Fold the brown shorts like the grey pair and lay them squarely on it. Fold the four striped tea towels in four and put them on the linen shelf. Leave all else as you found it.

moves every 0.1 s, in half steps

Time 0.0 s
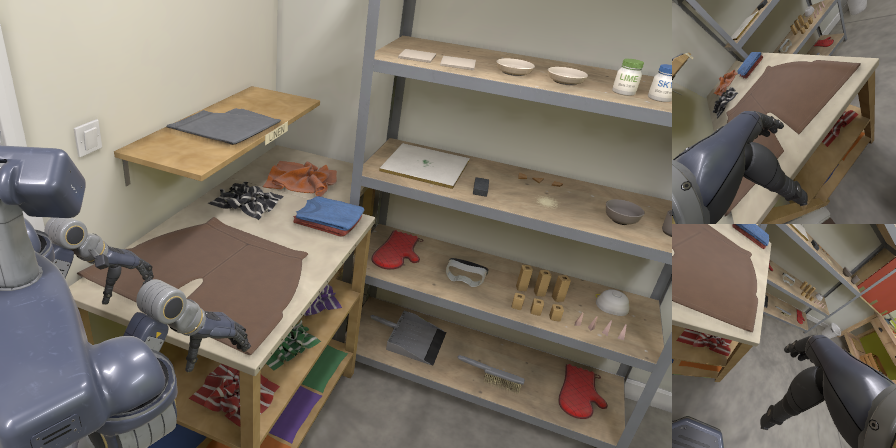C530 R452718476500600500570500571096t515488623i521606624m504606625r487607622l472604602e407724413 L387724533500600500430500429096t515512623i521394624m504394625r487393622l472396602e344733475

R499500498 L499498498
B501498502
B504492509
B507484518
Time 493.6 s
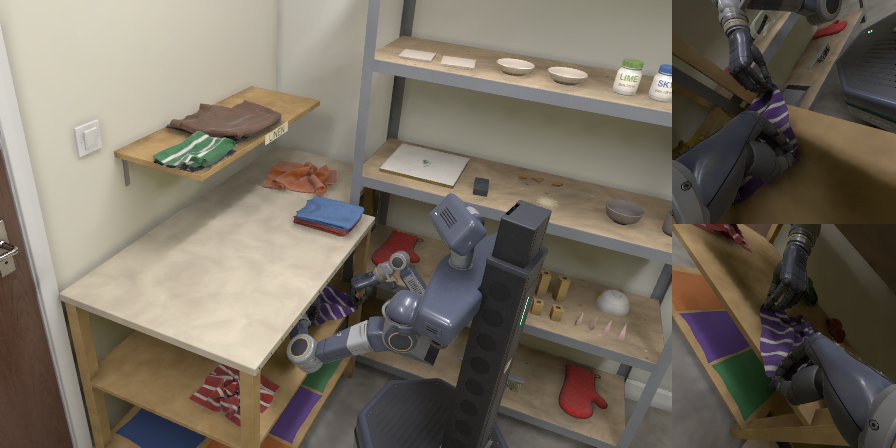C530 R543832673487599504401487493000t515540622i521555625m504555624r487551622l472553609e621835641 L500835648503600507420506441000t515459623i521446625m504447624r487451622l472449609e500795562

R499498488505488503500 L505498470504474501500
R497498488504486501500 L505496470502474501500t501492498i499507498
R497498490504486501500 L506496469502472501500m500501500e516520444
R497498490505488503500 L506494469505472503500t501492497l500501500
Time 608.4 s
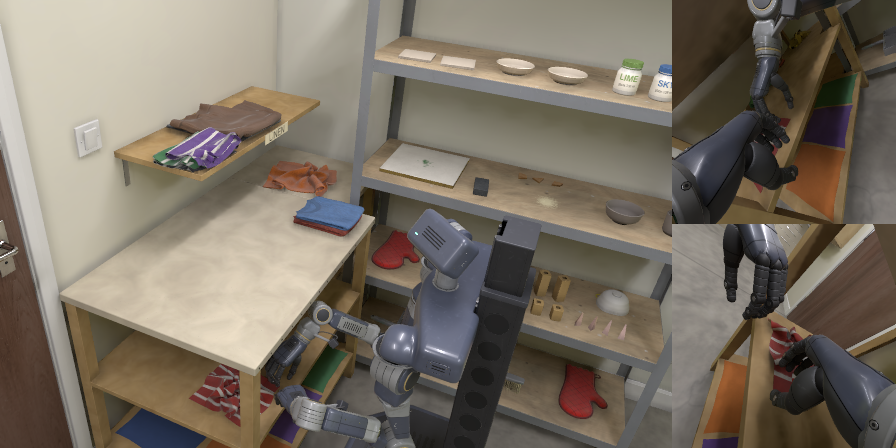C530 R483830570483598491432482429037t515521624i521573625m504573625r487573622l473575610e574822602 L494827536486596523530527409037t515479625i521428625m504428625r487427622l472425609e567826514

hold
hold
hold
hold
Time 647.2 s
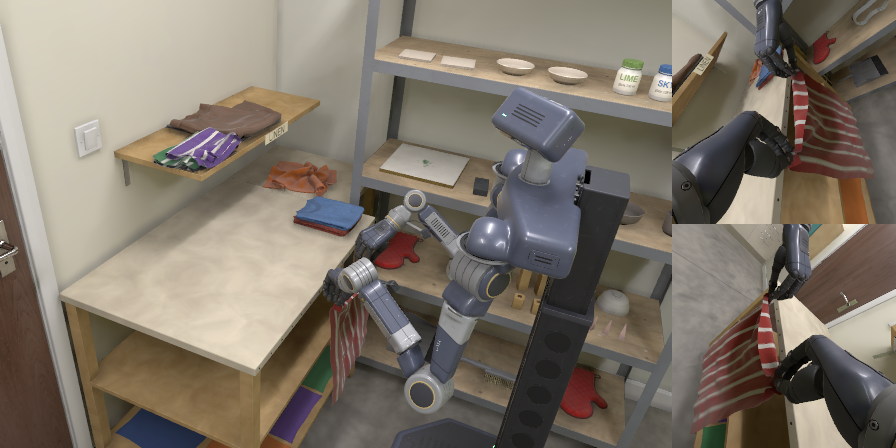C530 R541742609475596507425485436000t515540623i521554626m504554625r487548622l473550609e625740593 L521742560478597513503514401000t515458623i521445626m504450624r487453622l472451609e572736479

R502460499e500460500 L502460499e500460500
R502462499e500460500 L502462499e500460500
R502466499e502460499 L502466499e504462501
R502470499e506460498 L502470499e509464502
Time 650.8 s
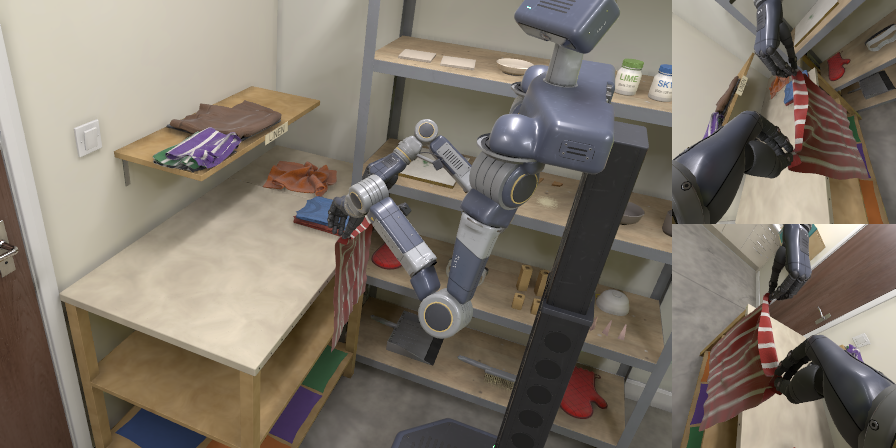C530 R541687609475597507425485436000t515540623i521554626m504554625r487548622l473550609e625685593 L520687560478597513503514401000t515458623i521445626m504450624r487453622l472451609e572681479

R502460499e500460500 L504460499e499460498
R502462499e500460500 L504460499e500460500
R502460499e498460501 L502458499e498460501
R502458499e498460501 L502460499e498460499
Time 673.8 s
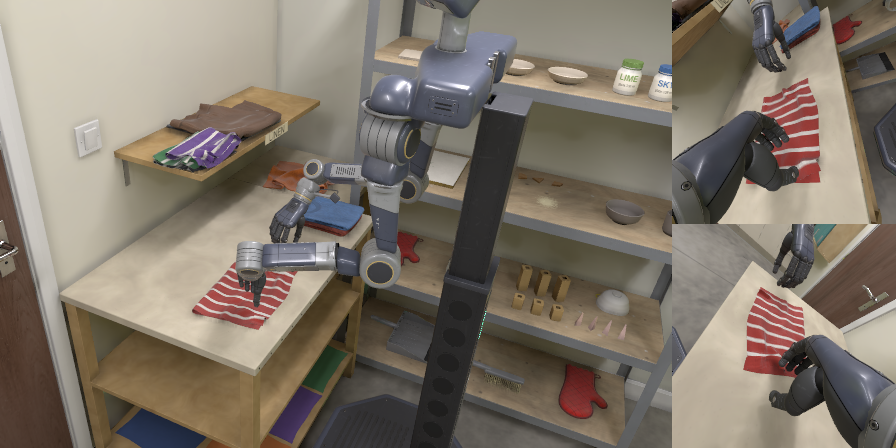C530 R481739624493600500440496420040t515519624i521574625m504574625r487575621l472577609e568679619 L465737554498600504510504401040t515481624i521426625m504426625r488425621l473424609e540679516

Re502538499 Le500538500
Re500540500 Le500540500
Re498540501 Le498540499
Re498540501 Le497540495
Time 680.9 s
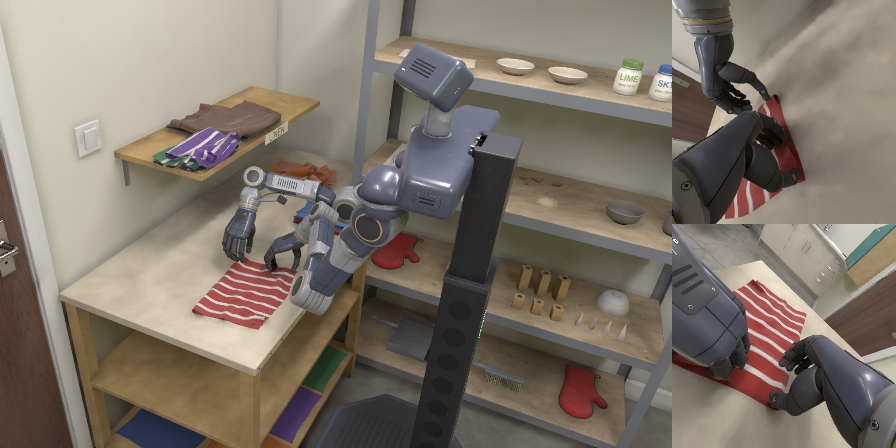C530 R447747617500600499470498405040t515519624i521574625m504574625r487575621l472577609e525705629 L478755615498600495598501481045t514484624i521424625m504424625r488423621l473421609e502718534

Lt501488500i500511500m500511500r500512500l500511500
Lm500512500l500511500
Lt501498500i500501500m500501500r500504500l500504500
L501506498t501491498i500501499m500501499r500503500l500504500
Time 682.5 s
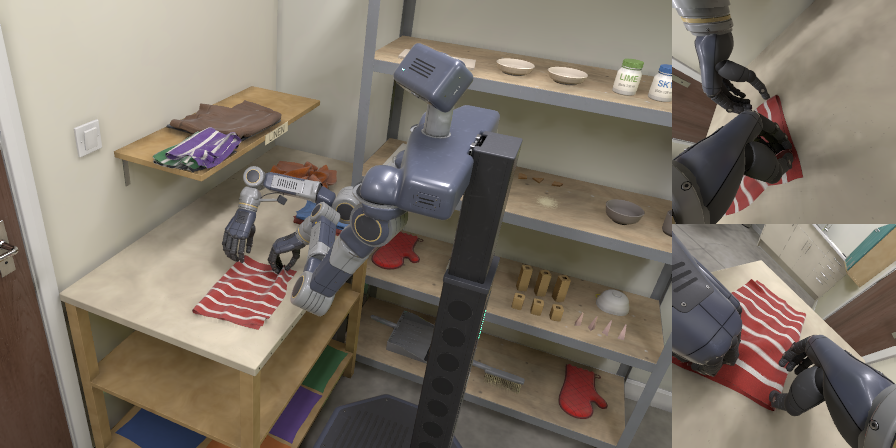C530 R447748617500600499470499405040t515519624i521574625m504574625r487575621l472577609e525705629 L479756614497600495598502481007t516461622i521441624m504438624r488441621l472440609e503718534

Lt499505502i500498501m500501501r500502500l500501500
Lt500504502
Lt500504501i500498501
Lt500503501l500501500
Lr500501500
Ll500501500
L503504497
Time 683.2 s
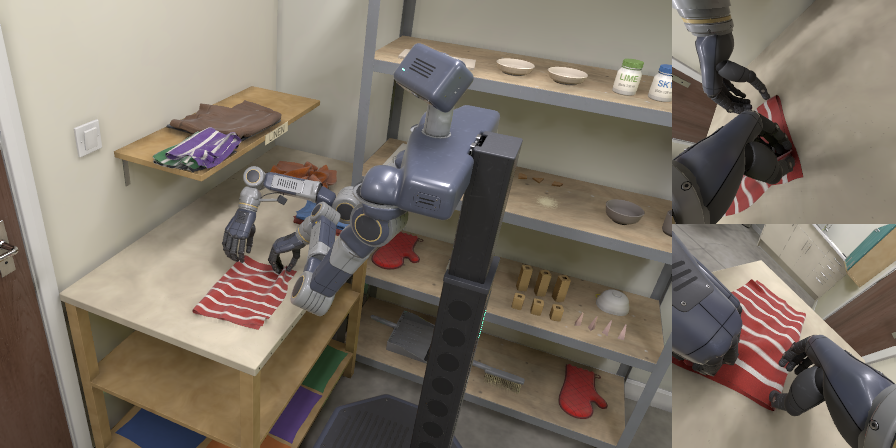C530 R447747617500600499470499405040t515519624i521574625m504574625r487575621l472577609e525705629 L479755614497600495598502481012t515465623i521440625m504438625r488443621l472441609e503718534

L499504498t500503501
L496504499
L494504500
L492504500
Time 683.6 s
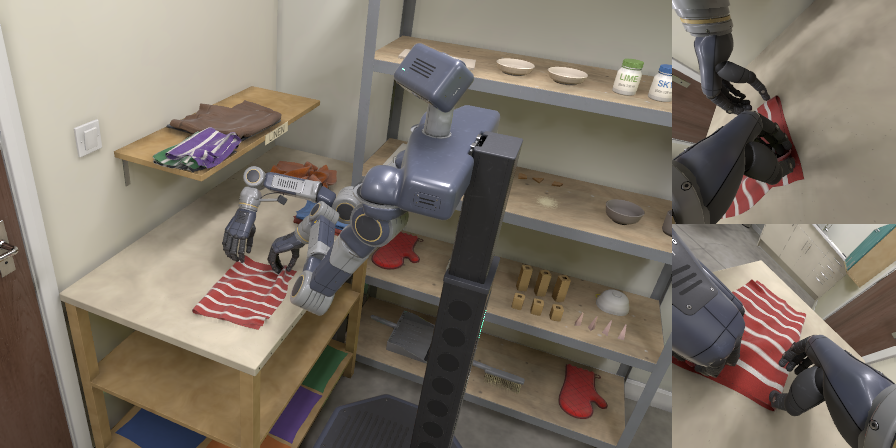C530 R447747617500600499470498405040t515519624i521574625m504574625r487575621l472577609e525705629 L478755615498600495598501481014t515468624i521440625m504439625r488444621l472442609e502718534

L492506500
L491506498l500501500
L493506498
hold
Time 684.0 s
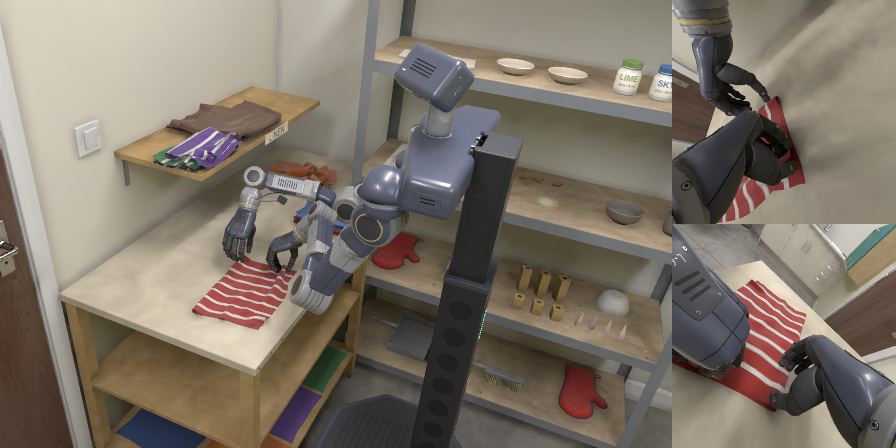C530 R447747617500600499470498405040t515519624i521574625m504574625r487575621l472577609e525705629 L477755615498600495598501480018t514472625i521440625m504439625r488444621l472442609e502717534

hold
hold
L497502497t501497499i500498500m500498500r499498500l500498500
L497500497t501502500i500493501m500493501r499491501l500491501
L499494498t500507500i500488501m500488501r500488500l500483500
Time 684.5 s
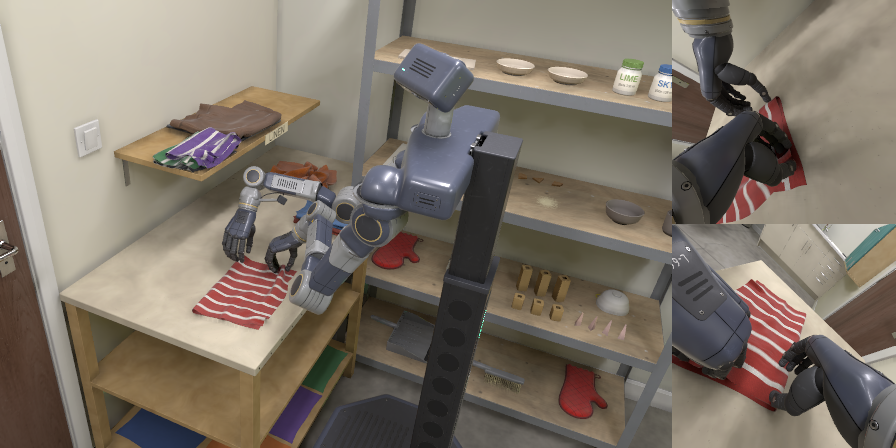C530 R447748617500600499470498405040t515519624i521574625m504574625r487575621l472577609e525705629 L476755615498600494598500481022t515472625i521436625m504436625r487439622l472438610e502717534

L501490498t500509500i500488501m500488501r500485500l500487500
R502500499 L502490499502500501500t500508500i500492500l501491499
R502500499500498500500 L503492497504498501500r500493500l500494499
R500502500 L507494496504498501500t500501500
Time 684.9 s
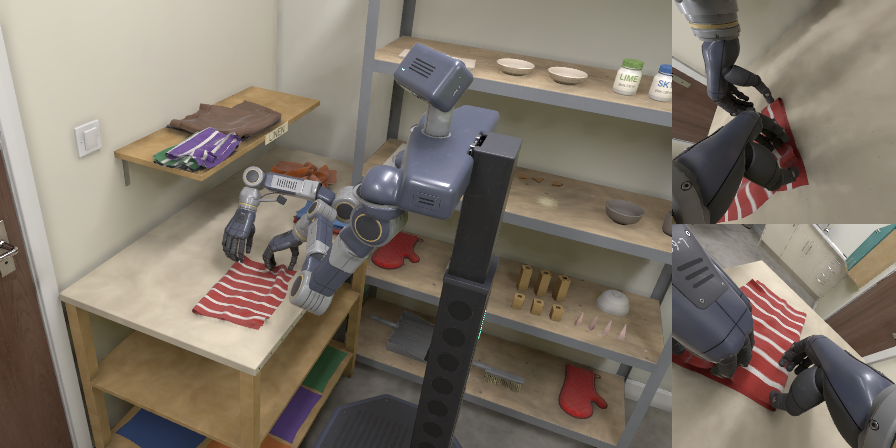C530 R447748617500600498471498404040t515519624i521574625m504574625r487575621l472577609e525704629 L476753615498600496598501482040t515481625i521426626m504426626r487426622l472425609e502718534

R498504501 L509496496504498501500
R495506503 L511496495504500501500
R495508503500498500500 L513498493504500501500
R497506503 L513498493
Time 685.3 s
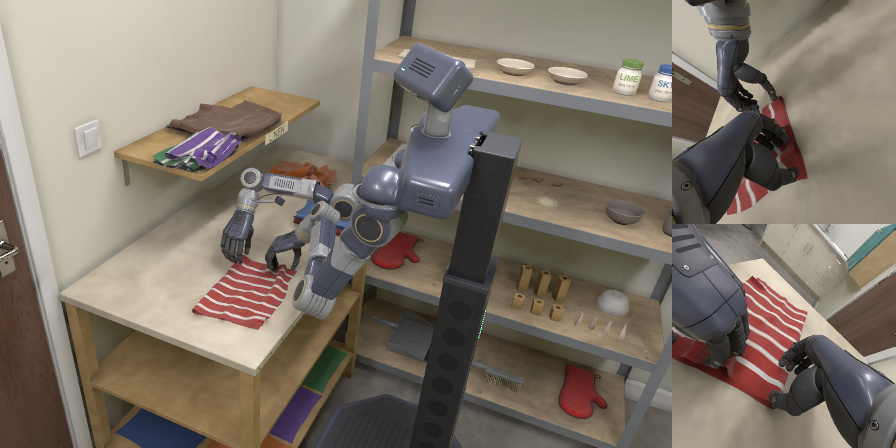C530 R445750618500600498472498404040t515519624i521574625m504574625r487575621l472577609e523703630 L479753614497600500598503482040t515481625i521426626m504425626r487425622l472423609e504719532

R499504502 L509498496502498499500
R500502500 L506500498
L504500499
hold
R502498499
hold
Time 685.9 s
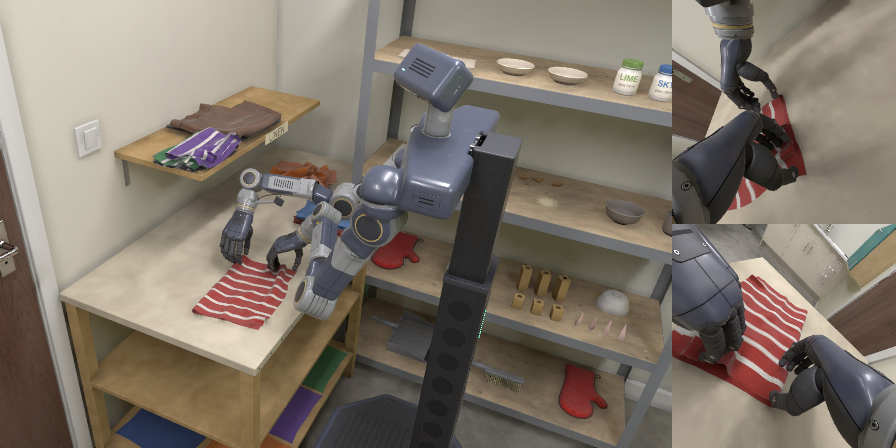C530 R445750618500600498472498404040t515519624i521574625m504574625r487575621l472577609e523702630 L479753613498600500598502483040t515481625i521426626m504425626r487425622l472423609e505719531

R502502499
R501506498
R499510498 L499502498
R499514498 L499504498
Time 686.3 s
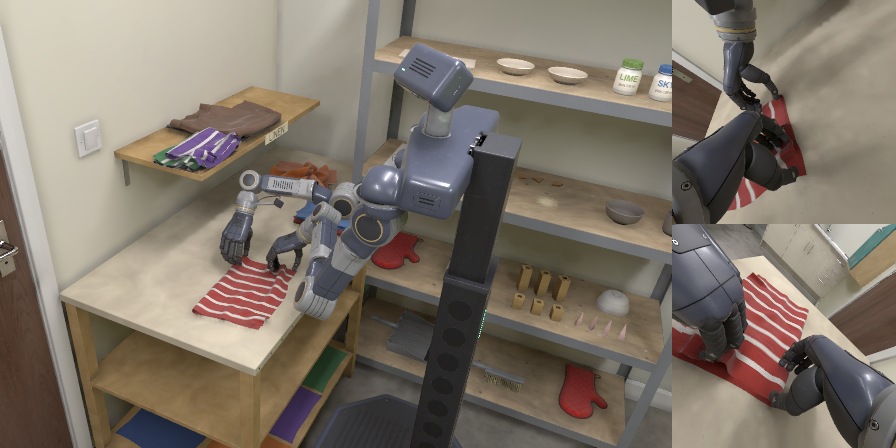C530 R444752618500600498472498404040t515519624i521574625m504574625r487575621l472577609e523702630 L479753613498600500599502483040t515481625i521426626m504425626r487425622l472423609e505719531

R499516498 L501508498
R501516498 L502510499
R502512499 L502510499
R502508499 L502508499
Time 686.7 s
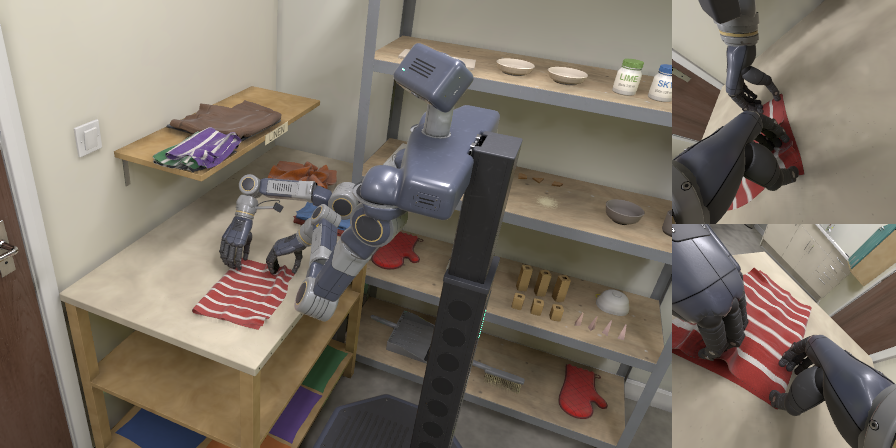C530 R444755618500600498472498404039t515519624i521574625m504574625r487575621l472577609e522702630 L479755613498600500599502483040t515481625i521426626m504426626r487425622l472423609e505720531

hold
hold
Rt500507500i500495500m500493500r500493500l500495500 L500504500t500494500i500509500m500509500r500508500l501507500
R501502498t500510500m500490500r500490500 L498504501i500511500m500511500r500511500
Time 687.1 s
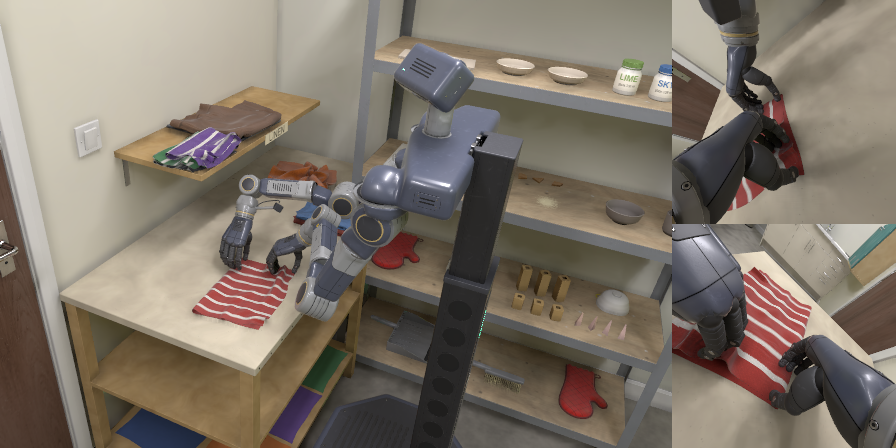C530 R444755618500600499472499404036t516521624i521572625m504571625r487572621l472574609e522701630 L479755613497600500599503483036t515479625i521429626m504429626r487429622l472426609e505720531

Ri500495500m500495500r500494500l500495500 L496504501i500506500m500506500r500505500e491498498
R503502495498500501500t499504500i500495500m500495500r500495500l500495500 L496506499t500494499i500506499m500506499r500505500l500505500
R502502493t499504500i500495500l500495500 L498506499500502500500t500495499l500505500
Ri500499500m500499500r500495500l500493500 L496504499t500494500
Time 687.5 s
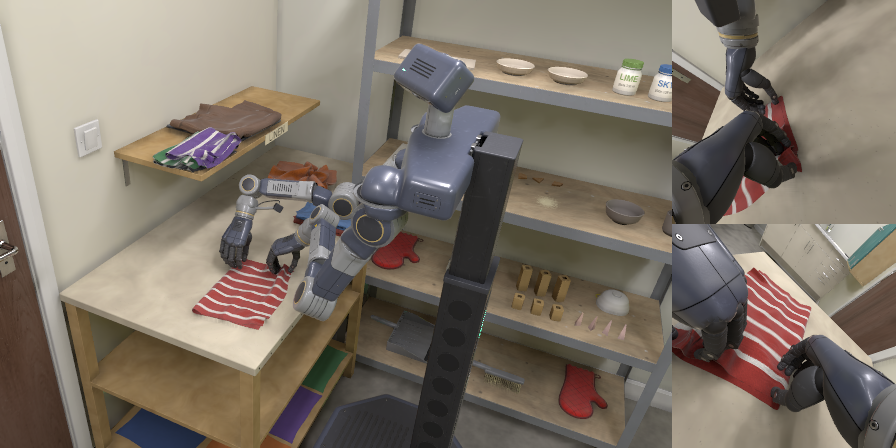C530 R444755617500600498472498404025t515525625i521566625m504565625r487565621l472568609e522702629 L478755614497600501598503482024t515474624i521435625m504436625r487436622l473433609e504719531

R500504494t501510498i500496499m500498499r500495500l500494500 L496504499500500500500
R500504494t501516496i500494498m500496499r500495500l500495500 L494504500t501498500r500504500l500505500
R502504493498500501500t501517496i500493498 Lt501491498i500505499m500503500r500506500l500507500
R501502496m500496499l500498500 L496506499t502485496i500507498m501505499r500506500
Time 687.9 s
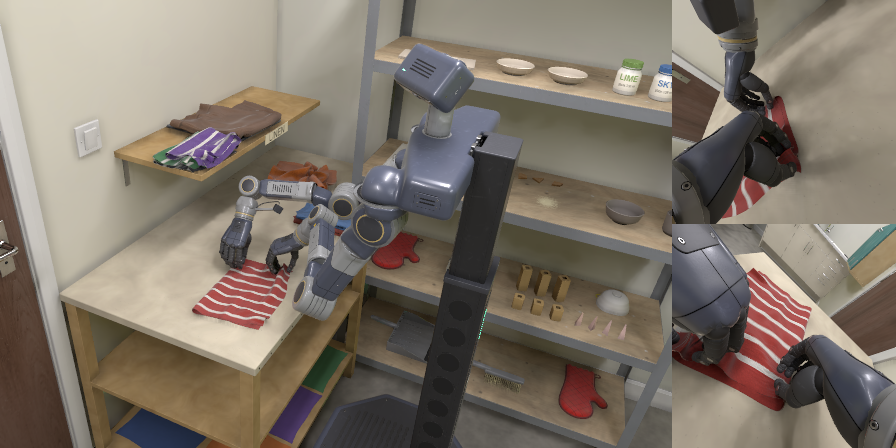C530 R444756616500600498472498404006t516539622i521560624m504561624r487560621l472562609e522702629 L477755614497600501598503482018t515471624i521438625m504438625r487440622l473439609e504719531

Rt500504499r500498500l500498500 L496504499t502486496
Rt500498501i500499500m500499500r500498500l500497500 Lt501493498i500504499r500502500l500502500
Rt500496502i500500501r500498500 Lt500500501i500501500r500502500
Rt499495502i500501501m500500501r500498500 Lt500502501i500499501m500500501
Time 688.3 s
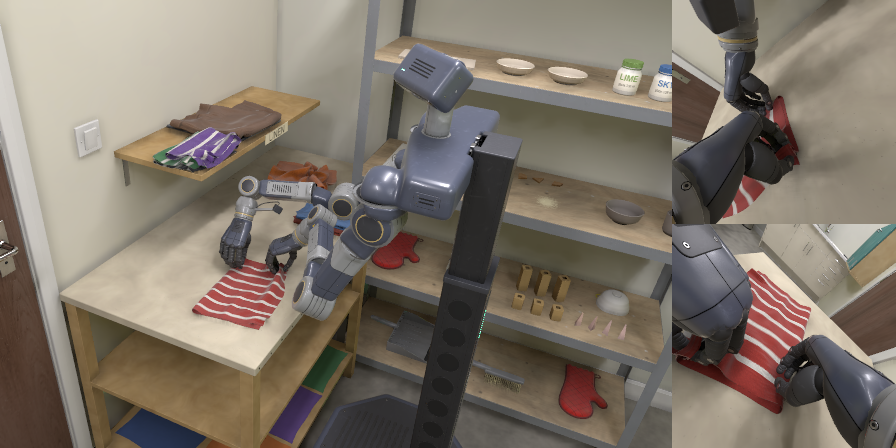C530 R444756616499600497472497404006t516539622i521559624m504560624r487558621l472559609e522702629 L476756614497600501598503482008t516464623i521442624m505441624r487444622l472442609e504719531

Rt499495502l501499500 Lt500502501l500501500
Rt500497501m500499501r500498500l501498500 Lt500501500i500501501m499501501r500502500l500502500
R502498499t500495501i500503501m500502501r500502501l500502500 Lt500495499i500503500m500502500
R502496499t500489501i500508501m500508501r500510501l499509501 Lt500492498i500504499m500503499l500502500
R502492499t499484501i500513501m500514500r500515500l500512501 L503504497501500502500i500505499m500503499r500502500
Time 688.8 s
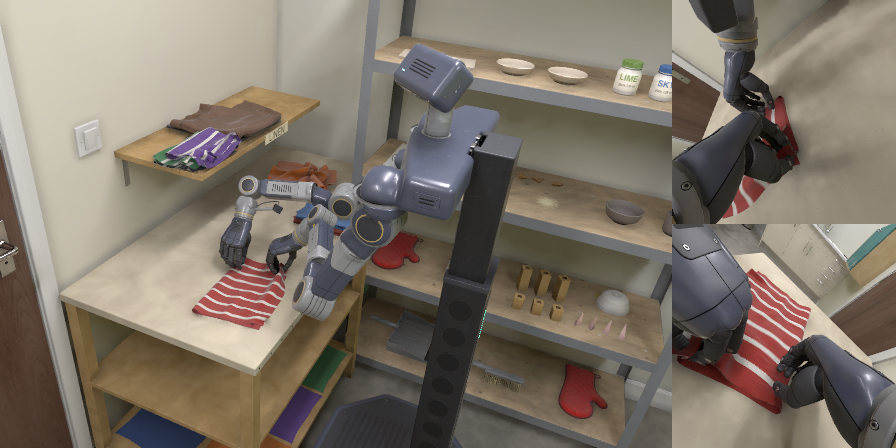C530 R444755616499600497472497404018t516531624i521565625m504564626r487562622l472564610e522702629 L476755614497600501598504482005t515463623i521443624m504443625r487445622l472444609e504719531

R502490499t499486501i500511500m500513500r501511499l499514500 Lt501493498m500503499l500502500
R504490499t500490500i500507500r500510499l501511499 Lt501493498
R502490499t500496500m500503500r500506500 L502504499498500501500i499504499r500502499
R502490499 L502504499499500502500m500503500l500501500
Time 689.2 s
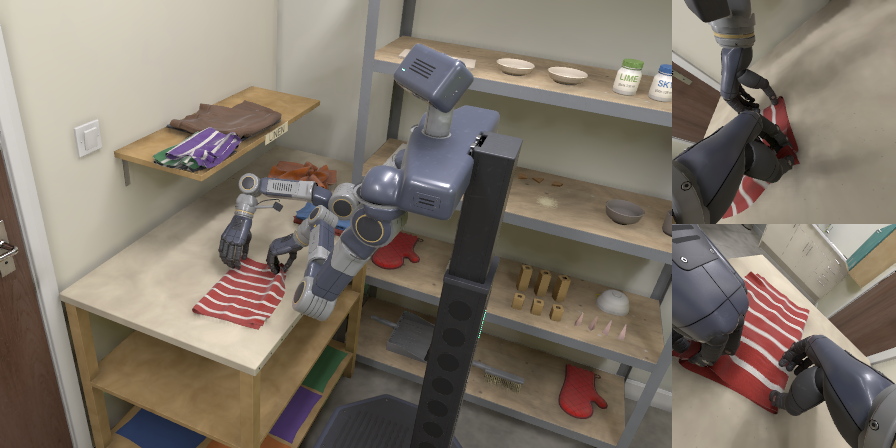C530 R444753616499600497472497404040t515519624i521574625m504574625r488574621l473577609e522702629 L476755614495600501598505482004t515463623i521444625m504444625r487447622l472446609e504719531

R502490499 Lt501492498i499504499
R502492501 Li500504499
R502492501 Li500505499m500503499r500501500l500501500
R503492503498500501500 Lt501491498r500502500
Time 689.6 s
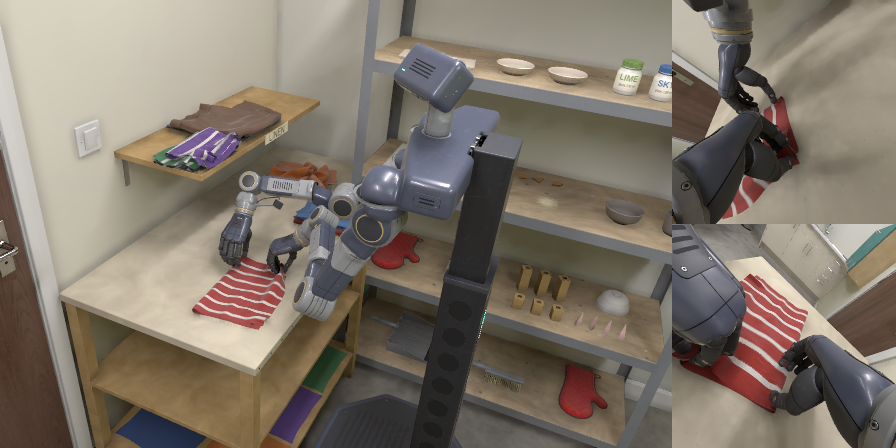C530 R444752617499600497472497404040t515519624i521574625m504574625r487575622l473577609e522702629 L476755614494600501598506482004t515463624i521445625m504444625r487448622l472447609e504719531

R504494507 Lt501491497l500502500
R506496507 Lt501490497i500505498m500504499r500502500
R503496505
hold
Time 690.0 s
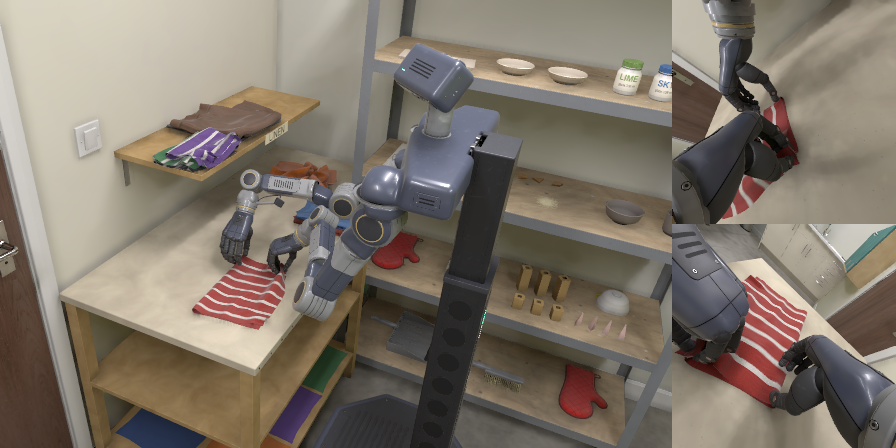C530 R444751618499600497472496404040t515519624i521574625m504574625r487575622l473577609e523702630 L476755614494600501598506482003t515463624i521446625m504445625r487449622l472448609e504719531

R502498499
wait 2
R502506499
R502512499
R502514499
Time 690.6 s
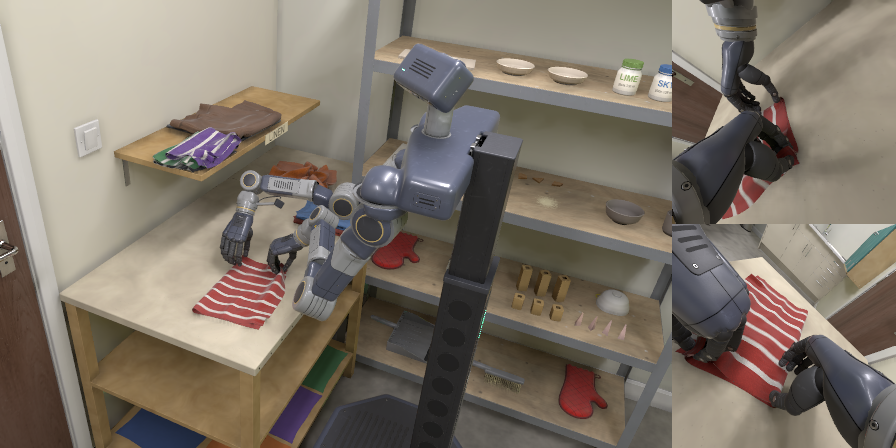C530 R444752618499600497472497404040t515519624i521574625m504574625r487575622l473577609e523702630 L476755614494600501598506482003t515463624i521446625m504445625r487449622l472448609e504719531

R503514497
R503516497
R502514499
hold
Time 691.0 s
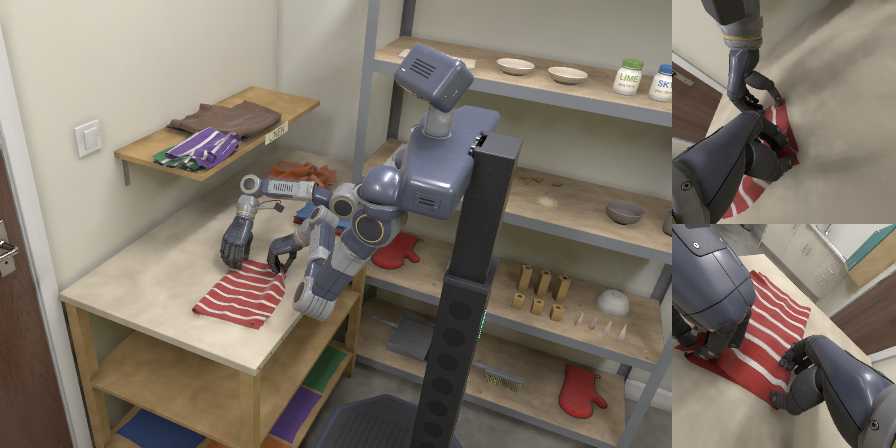C530 R445755618499600497472496404039t516520624i521574625m504574625r487575622l473577609e523702630 L476755614494600501598506482003t515463624i521446625m504445625r487449622l472448609e504719531

R502506499
R502506499
hold
Rt499504500i500495500m500496500r500496500l500496500
Rt499505500m500495500r500495500l500490500
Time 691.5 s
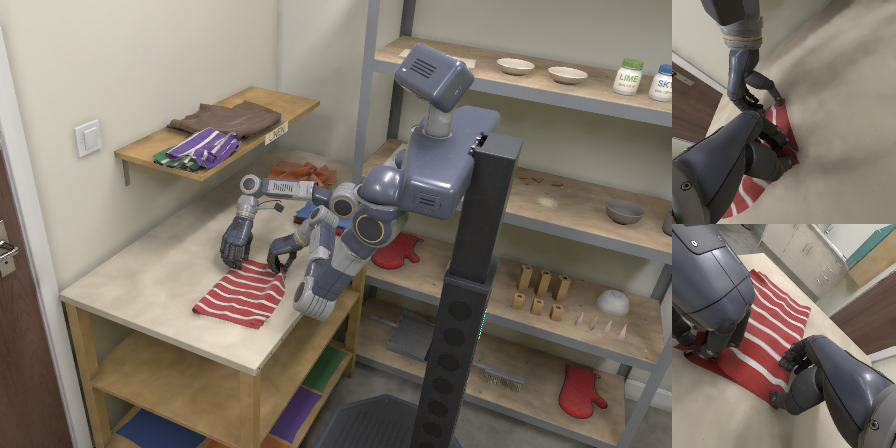C530 R444755618499600497472497404037t516520624i521572626m504573625r488573622l473575609e523702630 L476755614494600501598506482003t515463624i521446625m504445625r487449622l472448609e504719531

R502506499498498501500i500495500m500495500r500495500l500495500
R501506498t499505500i500494500m500495500r500495500l500495500
R503506495498500501500t499501500m500495500r500495500l500497500
R502506493t499503500i500498500m500499500r500494500l500495500
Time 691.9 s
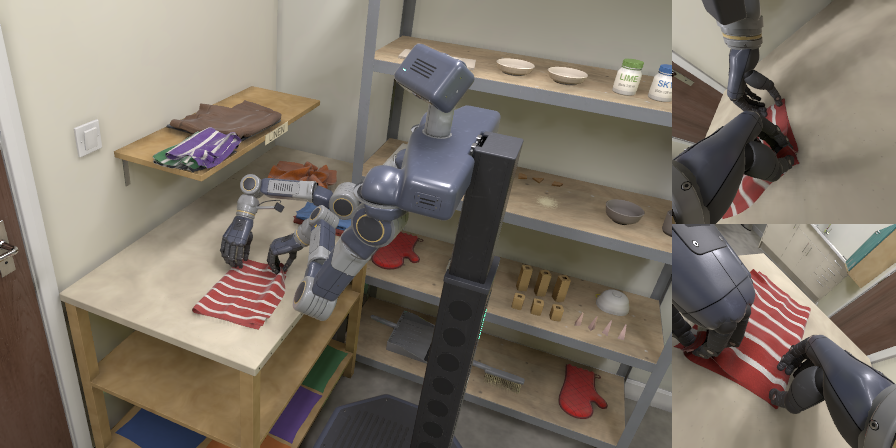C530 R444755618499600497472497404030t516521625i521565626m504566625r488567622l472568609e523702630 L476755614494600501598506482003t515463624i521446625m504445625r487449622l472448609e504719531

Rt499511498i500496499m500498499r500494500l500495500
R500506494496500501500t500517497i500494498m500497499l500496500
Rt500518496i499493498r500497500
R503506495m500497499r500498500l500498500
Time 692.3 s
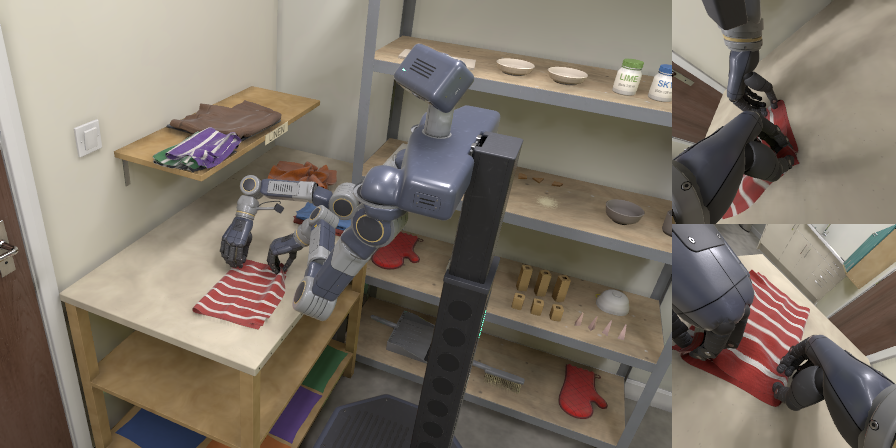C530 R444756617498600495472495404013t516534622i521560624m504564624r488561622l472563609e523702630 L476755614494600501598506482003t515463624i521446625m504445625r487449622l472448609e504719531

Rt500509498i500496499m500497499r500497500l500497500
R503502497i500497500m500497500r500497500
Rt500503500l500498500
Rt500500501r500498500l500498500
Rt500497501m500498500r500497500l500497500
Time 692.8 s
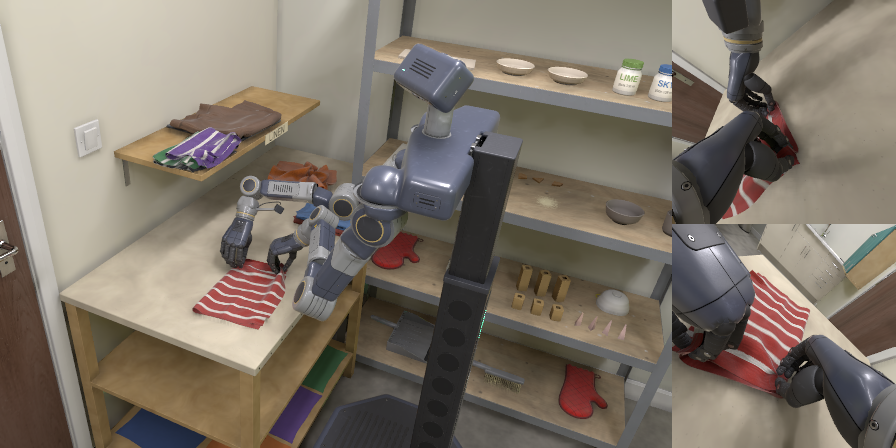C530 R444756617498600495472495404005t516539622i520557624m504561624r488558622l472560609e523702629 L476755614494600501598506482003t515463624i521446625m504445625r487449622l472448609e504719531

Rt500498501i500499500
Rt500502500i500497500m500497500l500498500
R502502501498500501500r500499500
Rt500503499r500499500l500499500
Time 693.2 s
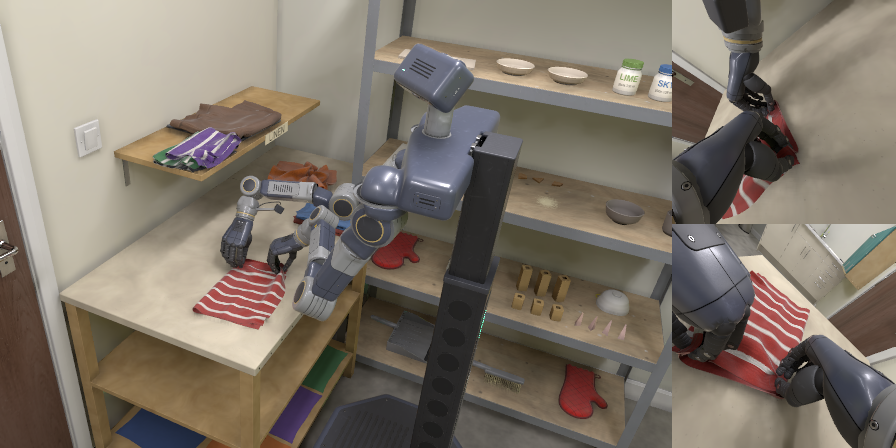C530 R444756617498600494472494404003t516539622i521556624m504559625r488556622l472557609e523702630 L476755614494600501598506482003t515463624i521446625m504445625r487449622l472448609e504719531

R504504501498500501500t500504499i500496499m500497499r500498500l500498500
Rr500498500
Rr500498500
Ri500496499m501498500l500498500
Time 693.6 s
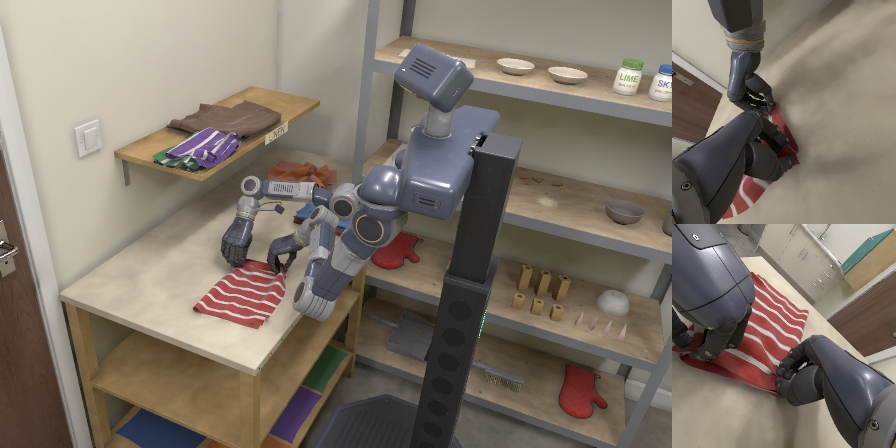C530 R444756617497600493472493404001t515540622i521555624m504557624r488553622l472555609e523702630 L476755614494600501598506482003t515463624i521446625m504445625r487449622l472448609e504719531

Rt501504499r500499500
hold
Ri500496499m500498499r500499500
hold
Rr500499500
Rt500505499i500495499m500498500
hold
Rm500497500r500499500l501499500
Rt500506498i499495498m500497499r500498500l501498500
R504502499i499494498m500497499 L503504497
R504496499m500497499 L503496497
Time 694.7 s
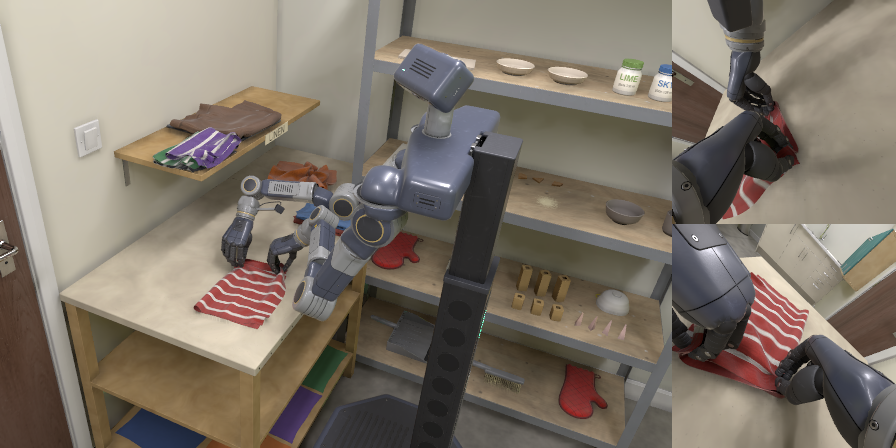C530 R444755617497600493472493404000t515541623i521554625m504555625r488550622l473552609e523702630 L476755614494600501598506482003t515463624i521446625m504445625r487449622l472448609e504719531

R506488498t501506498 L505488495
R509476496 L504476493r500501500
R511468493l500499500 L506468490t501491497
R514466490t501504499m500499500 L509468487
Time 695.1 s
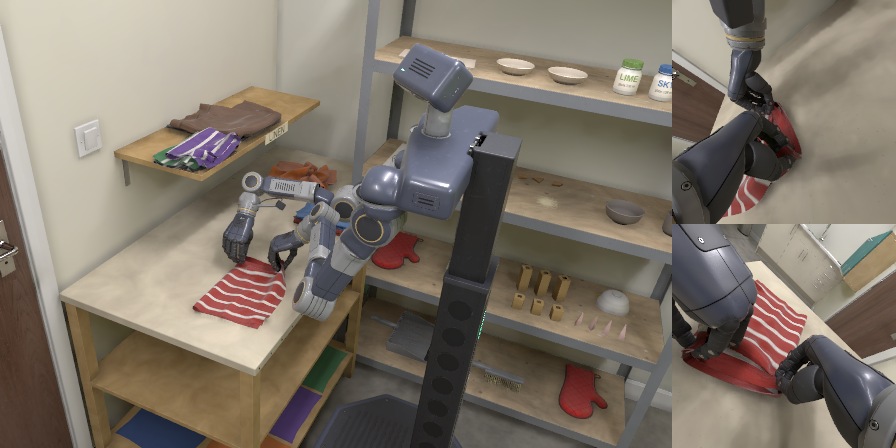C530 R445751616498600493472493404000t515543622i521552625m504553624r488550622l473552609e524704629 L477751613495600501598505482001t515462623i521446625m504446625r487450622l472448609e504719530

R516468490r500499500 L513470486i499505498l500501500
R518472491 L514472484
R518474491t500498502i500497500m500497501r500497500l500498500 L514474482
R518480491i500498501m500498501r500502500l500501500 L512480484
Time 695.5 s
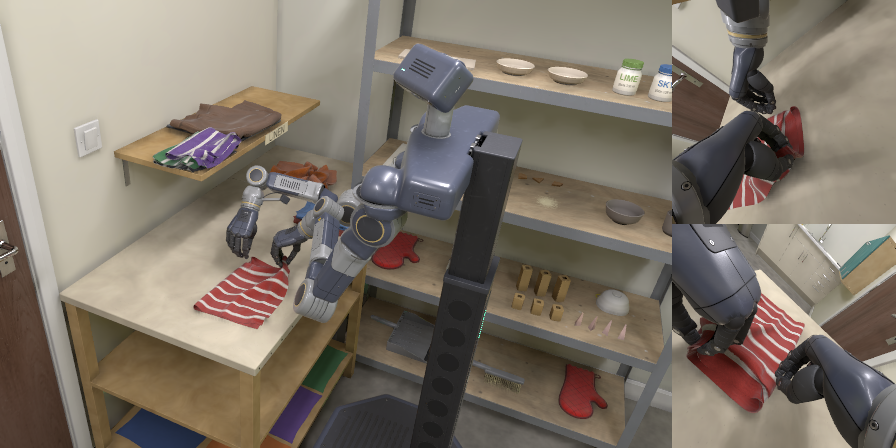C530 R449745614498600494472493404000t514542622i521552625m504552625r488549622l473551609e527707628 L479745609495600501598505482001t515462623i521445625m504446625r487450622l472449609e505720529

R513484493t501499502l500502500 L511486487
R507492496t501501501i500499500
Rt501504499i500496498m500499499
R502500499t501507498i500495498m500498499
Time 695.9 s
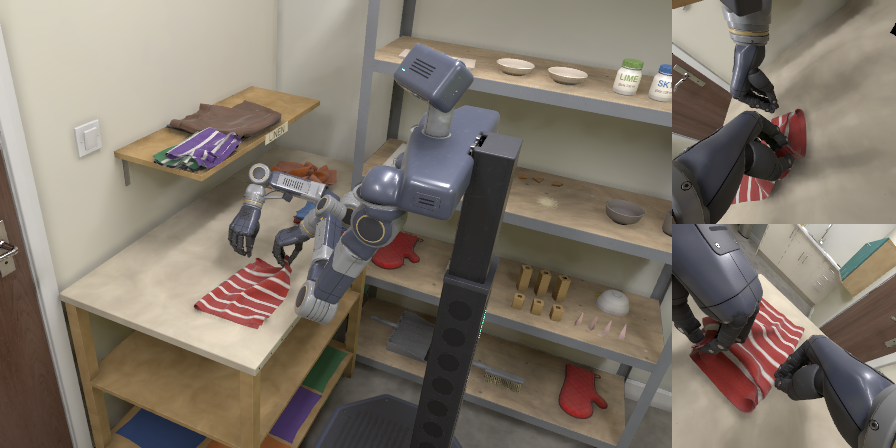C530 R450743613498600493472493404000t514540625i521550626m504550625r488551622l473553609e528708628 L481743608495600501598505482001t515462623i521445625m504446625r487450622l472449609e506720528

Rt501504498i500498499m500499499 L502498499
Rm500499500
Rt501504499
Rt501506499
R504498501t501499500i501508502m500506501r500505501l499505501
